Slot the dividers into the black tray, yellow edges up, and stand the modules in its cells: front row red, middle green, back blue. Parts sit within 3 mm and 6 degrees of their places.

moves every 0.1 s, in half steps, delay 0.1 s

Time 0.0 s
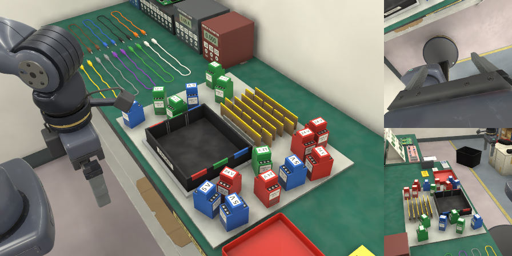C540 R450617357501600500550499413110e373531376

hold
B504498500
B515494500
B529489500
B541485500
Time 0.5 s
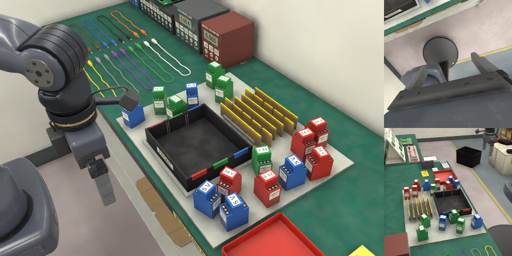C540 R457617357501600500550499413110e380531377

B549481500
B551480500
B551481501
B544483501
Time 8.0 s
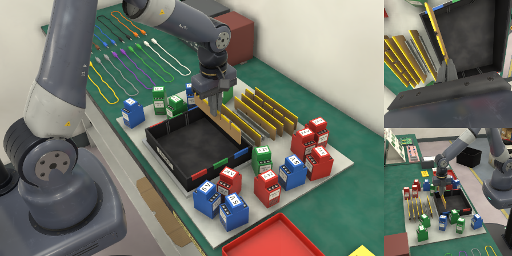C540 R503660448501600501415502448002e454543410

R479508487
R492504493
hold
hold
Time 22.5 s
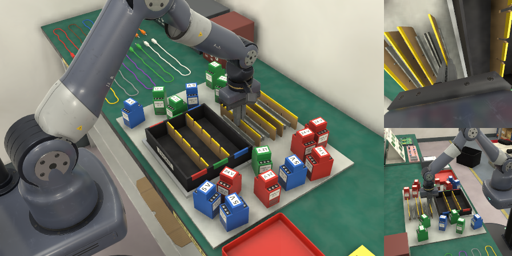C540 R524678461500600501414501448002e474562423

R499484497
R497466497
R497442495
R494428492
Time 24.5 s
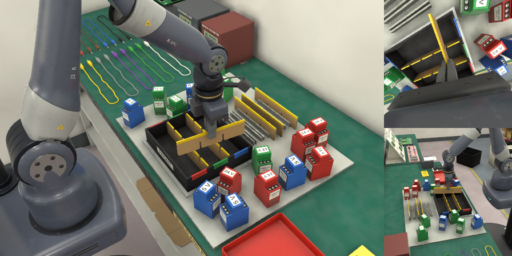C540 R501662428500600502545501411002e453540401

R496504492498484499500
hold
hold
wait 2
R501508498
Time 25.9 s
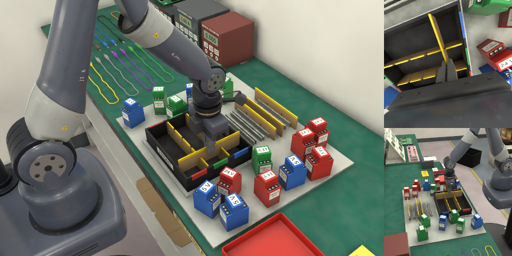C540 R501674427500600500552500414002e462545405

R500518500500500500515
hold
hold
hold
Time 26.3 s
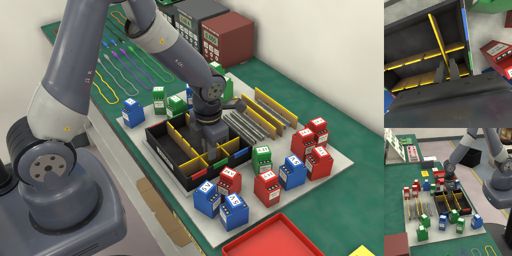C540 R501678427500600500552500414015e463546406

hold
hold
R499486497
R499472497502502501500
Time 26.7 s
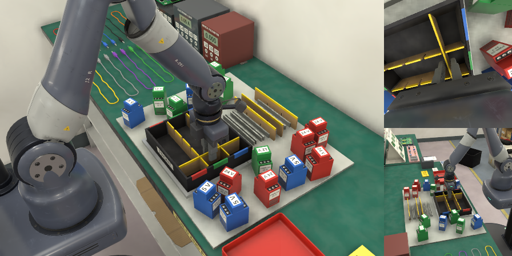C540 R501678427500600500552500414017e463546406

R500454500502510501500
R501442503500520500500
R514452517500538500500
R529476534500552500500
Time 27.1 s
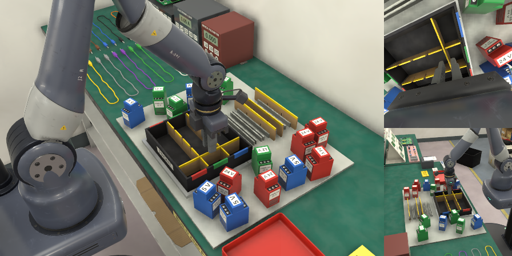C540 R502667428500600501541501409017e456541403

R546492553500558500500
R553496563500558500500
R557498566500560500500
R556500568500560500500
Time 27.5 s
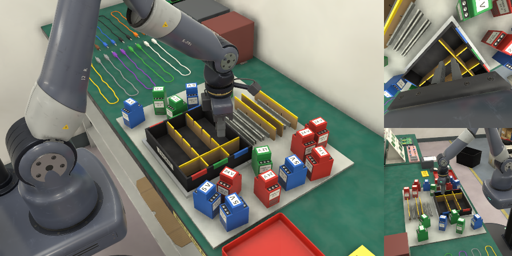C540 R512665440500600501498501400017e463547409

R558500569500560500500
R558500569500560500500
R557502566501560498500
R557506566503560499500
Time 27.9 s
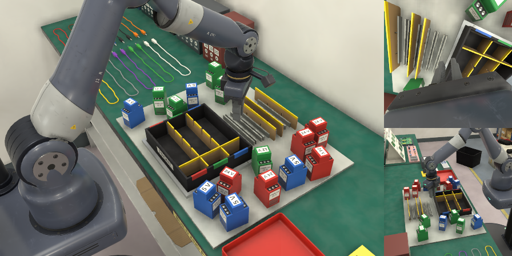C540 R525665456500600501454500411017e471556418

R547510557503560499500
R535514543500558500500
R520514523500546500500
R510512509501532498500
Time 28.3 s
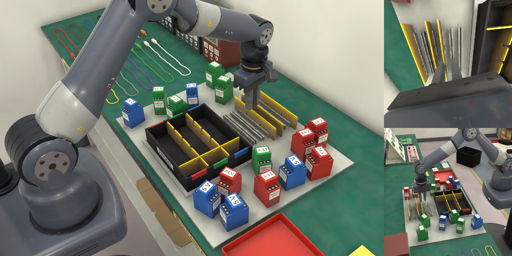C540 R534668467500600501420500440017e476566424

R501506503501516498500
hold
hold
hold
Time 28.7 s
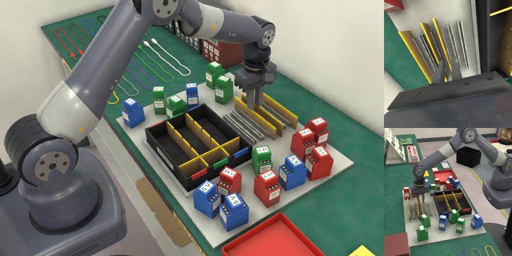C540 R535669468501600501414501448017e477566425

hold
R501508498
R499520496502498501500
R499530496
R499536497
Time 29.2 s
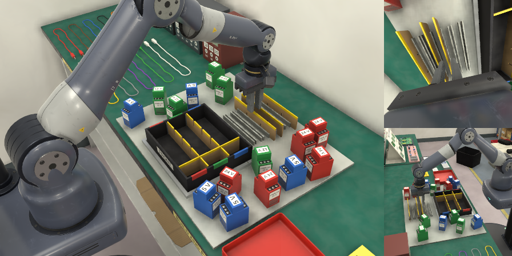C540 R535673468500600502415501448017e478568425

R498530499
R498518499
R499508497
hold
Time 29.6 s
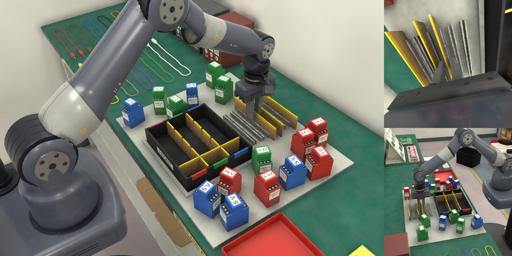C540 R535678468500600502415501448017e479570426

hold
R501498498500500500483
hold
hold
hold
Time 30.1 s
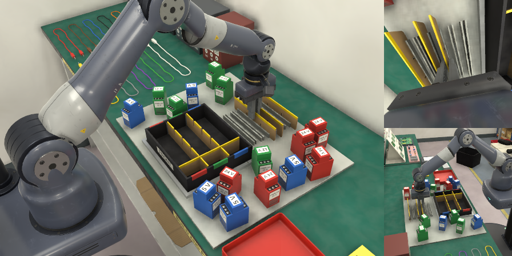C540 R535678468500600501415501448003e480571426

hold
hold
R498484499
R499466497
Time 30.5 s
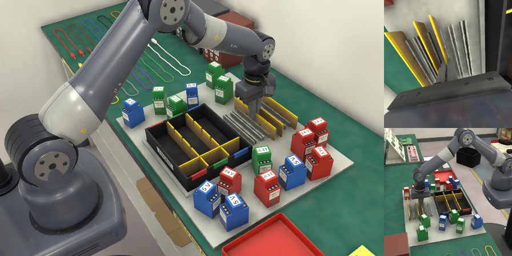C540 R535677468500600501415501448002e479570426

R497442497
R492426493
R476434482500494500500
R464454469500484500500
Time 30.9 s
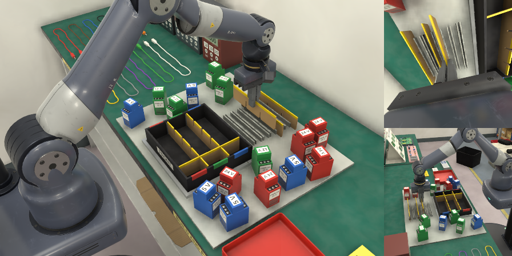C540 R533664466501600502416501446002e474562422

R453474462500466500500
R450486459500450500500
R449494456500442500500
R447496456498438499500
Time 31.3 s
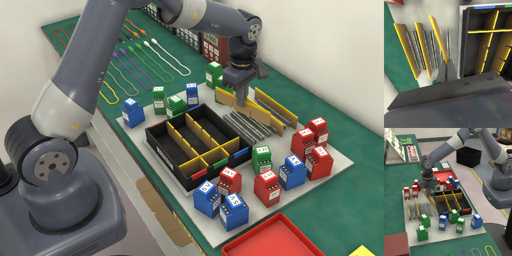C540 R522660458501600502439502421002e466552416

R446498458498438499500
R446498458500438500500
R448500458499440502500
R449500456499440502500
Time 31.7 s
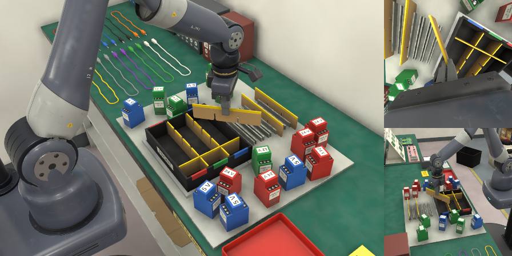C540 R511660449501600501481501402002e459546411

R449500456500438500500
R448500458500438500500
R451502461500438500500
R457504465500442500500
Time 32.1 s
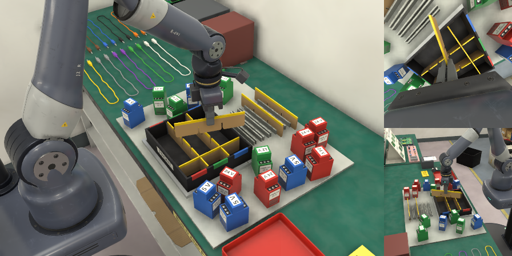C540 R500661440501600501529501404002e452541406

R470508476500454500500
R483508486500468500500
R494504494500484500500
hold
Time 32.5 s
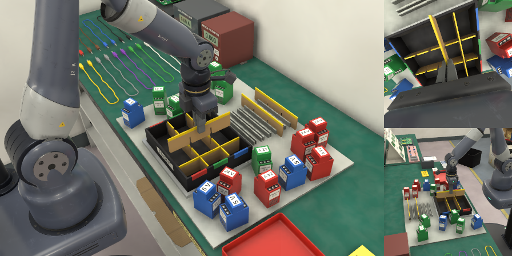C540 R495663437501600501552501414002e450539404

hold
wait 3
R500508500497500501500
R501516503
R501518503
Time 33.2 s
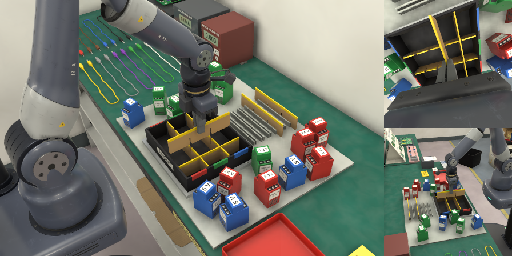C540 R495663437500600501552500414002e451540405

R500520500
R498528499
R498536499
R501542498
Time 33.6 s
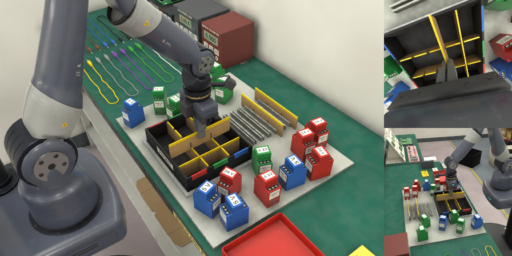C540 R495669437500600500552500415002e456543409

R501540498
R501528498
R500518500500500500515
hold
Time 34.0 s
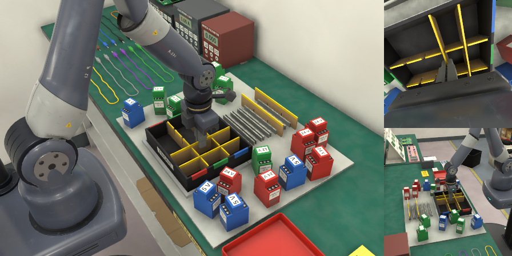C540 R496677437500600500552500414002e460546411

hold
R499498497
hold
hold
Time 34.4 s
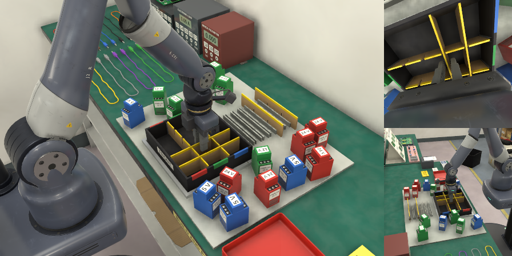C540 R496678437500600500552500414017e460547412

hold
R500486500
R500470500500502500500
R499454497500510500500
R502442501500522500500
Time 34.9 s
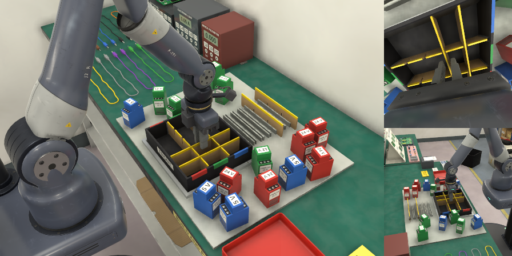C540 R496675437500600500551500414017e459545410

R517454512500538500500
R536474526500552500500
R556490541500558500500
R573496555500560500500
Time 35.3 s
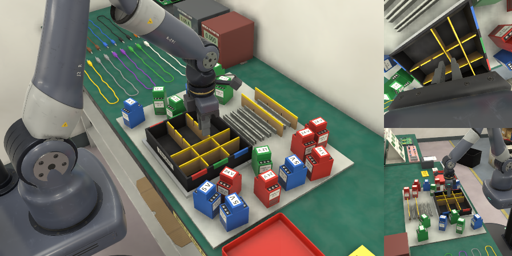C540 R501665441500600500521500402017e457544409

R579500561500560500500
R581500562501560498500
R582500560501560498500
R580500559501560498500
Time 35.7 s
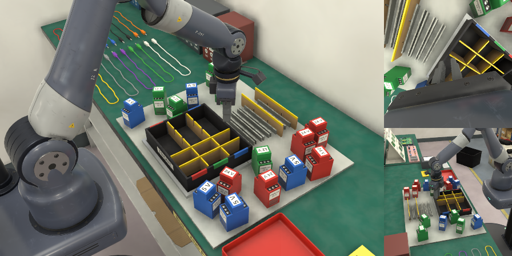C540 R517665453500600500480500402017e465551415

R578502558503560499500
R575506555503558499500
R561510545501558498500
R544514533501556498500
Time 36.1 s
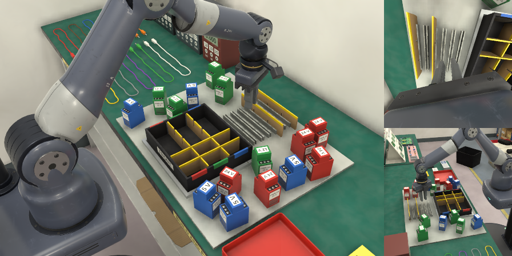C540 R536666467500600501435501424017e477567424

R526514519501546498500
R511512506500530500500
R502506501500516500500
hold
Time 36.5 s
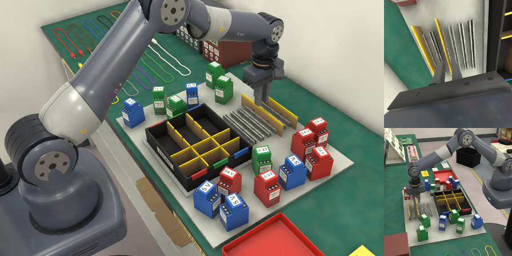C540 R541669471500600500415500447017e480572427

hold
hold
hold
R499508497
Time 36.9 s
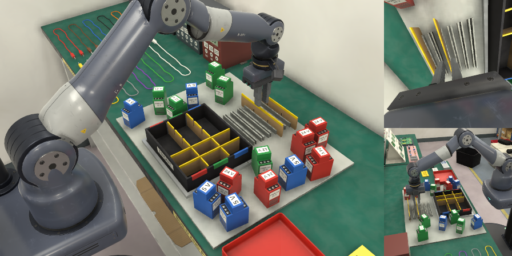C540 R541669471500600501415501448017e480572427

R498520499503500499500
R498532499
R499536497
R501530498
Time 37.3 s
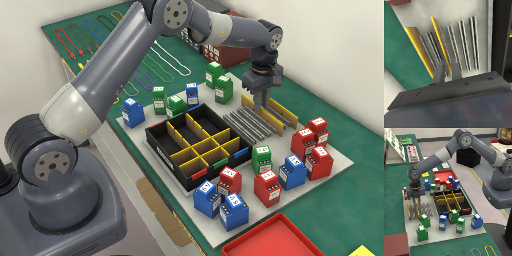C540 R541675471501600502415501448017e481573427

R501518498
R499508497
hold
hold
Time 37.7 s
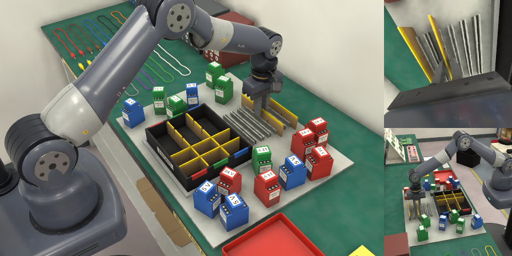C540 R541679471501600502415502448017e482576428

R498498499500500500483
hold
hold
hold
hold
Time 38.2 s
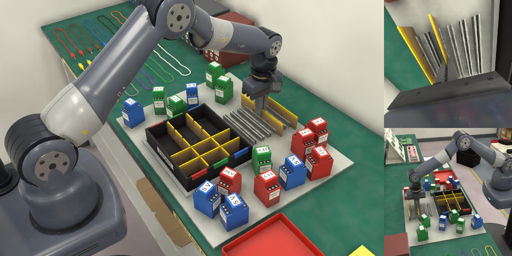C540 R541678471501600501415501448002e482576428

hold
R499486497
R499468497
R497440497
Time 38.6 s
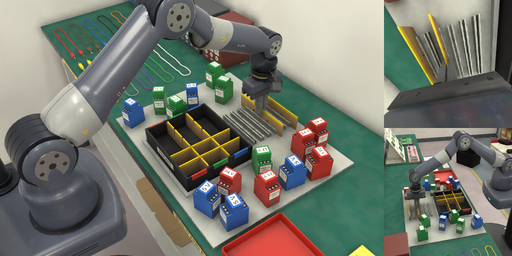C540 R541677471501600502415502448002e481574427

R492424493500498500500
R471432485500492500500
R452456474500484500500
R439472468500466500500
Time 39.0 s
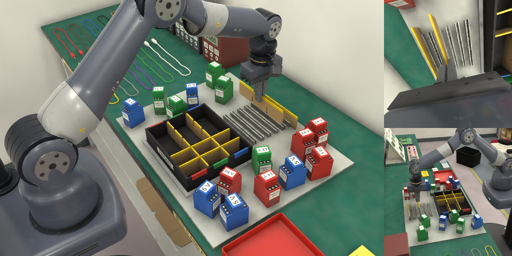C540 R538664470501600502416502446002e477566425

R433486466498450499500
R431494466497442501500
R431498466499440502500
R432498464500438500500
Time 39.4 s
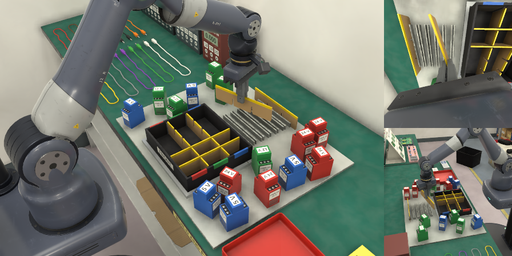C540 R524661463501600501439501421002e468555420

R432498464500438500500
R433498466499440502500
R431500466499438502500
R432500464500438500500
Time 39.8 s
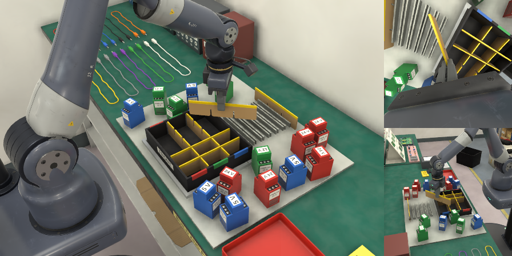C540 R507661455501600501487501401002e457545413

R434500464500438500500
R439502468500440500500
R446506472498442499500
R466508481497454501500
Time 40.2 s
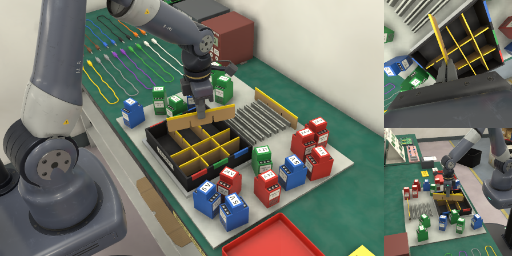C540 R493661448501600501534501406002e449540409

R482508490499468502500
R493504496
R497500497500496500500
hold
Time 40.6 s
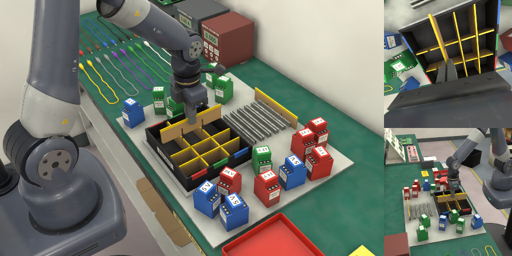C540 R490663446500600501552500414002e448540409

hold
hold
R499506502
R499514502
R499520502
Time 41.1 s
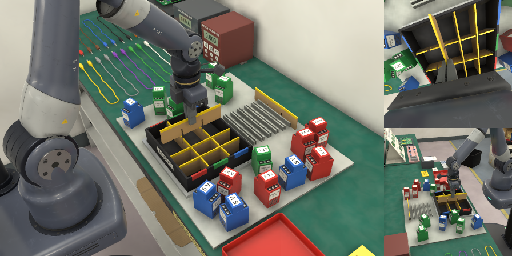C540 R489663446500600500552500415002e449540409

R500522500
R500528500
R501536498
R502544501
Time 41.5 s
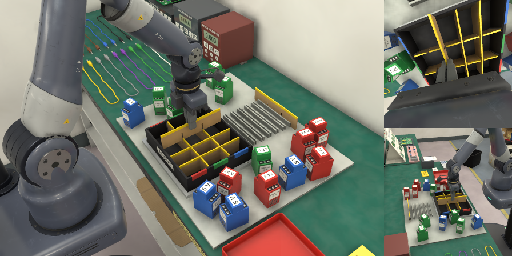C540 R489668447501600501552500415002e451542412

R502542501
R502530501
R502524501501500498515
hold
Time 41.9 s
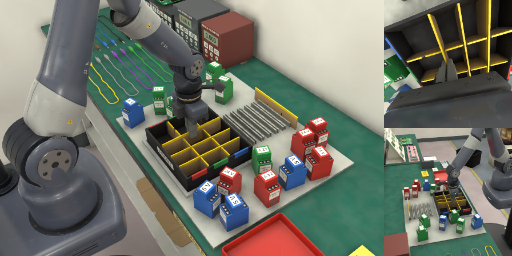C540 R489677447499600500552500415002e457547417

hold
R501500498
hold
hold
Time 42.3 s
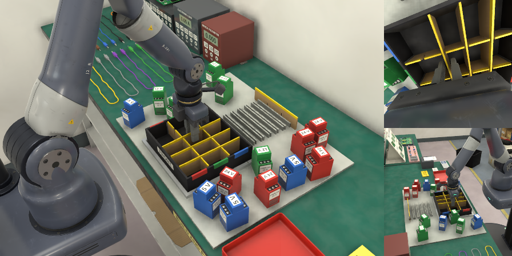C540 R490678447500600500552500415017e457547417

R499498497
hold
hold
R501484498
R501466498502502501500
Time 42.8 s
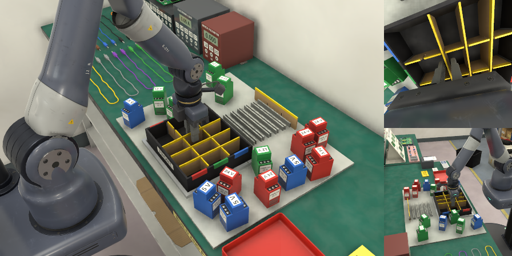C540 R490678447500600500552500415017e456546416

R500448500502510501500
R504442501500518500500
R527458513500534500500
R556478528500550500500
